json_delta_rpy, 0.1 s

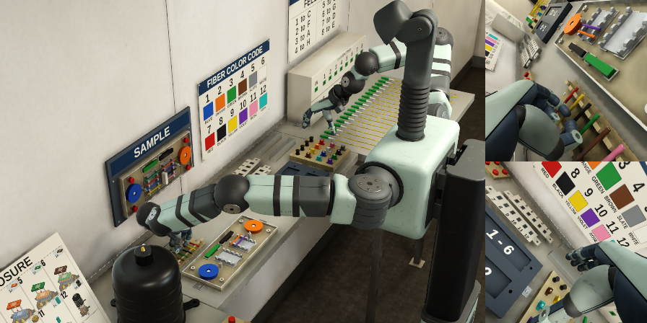R 428 -290 178, 0 1 -100, 100 0 0, 81, tips 13 -10 103, 18 89 104, 3 90 105, -11 90 102. L 576 253 17, 0 -3 -100, 0 100 -3, 0, tips 14 -30 90, 15 -49 92, 5 -36 62, -8 -34 55. Base. Camera -364 1410 1194, 46 -72 -52, -85 -52 -2

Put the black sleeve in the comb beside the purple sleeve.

{"left": {"position": {"x": -0.9, "y": -0.1, "z": -2.1}, "grip": 0.01}}
